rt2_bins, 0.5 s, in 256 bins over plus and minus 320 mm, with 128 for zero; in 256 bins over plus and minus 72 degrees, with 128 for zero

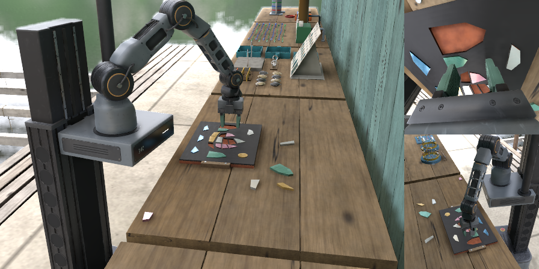R 336 383 870, 0 0 -100, 98 21 0, 50. Base. Camera 884 -1188 1506, -36 85 -38, 92 39 -2

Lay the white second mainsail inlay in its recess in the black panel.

0 182 126 128 128 128 133 74 128 128 128
